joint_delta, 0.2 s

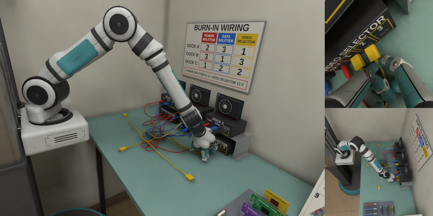R joints 34 43 103 -94 -20 -110, 654 -294 817, 61 0 -79, -79 7 -61, 39, tips 0 28 100, 9 -1 147, 16 22 108, -16 22 108, -8 -1 147. Torso joints 633. Base. Camera 16 -758 1305, 56 75 -36, 81 -58 6

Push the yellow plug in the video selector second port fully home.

R500500500497501504499t500500500i480500487m500500500r500500500l518501488
